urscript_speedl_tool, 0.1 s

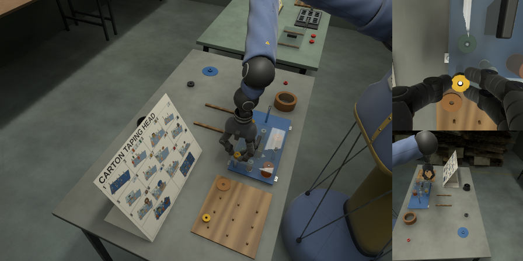R 155 803 647, 0 100 0, 91 0 -41, 16, tips 0 -19 176, 15 19 177, -15 20 178. Base. Camera 903, 0 73 69, 100 0 0

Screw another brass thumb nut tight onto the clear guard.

speedl(in_tool([0.010, 0.009, 0.001, 0.03, 0.00, 1.86]), a=5)
rq_move(254)
set_thumb([0.000, 0.000, 0.000])
set_index([0.000, 0.000, 0.000])
set_middle([0.000, 0.000, 0.000])
set_base([0.000, 0.000, 0.00])
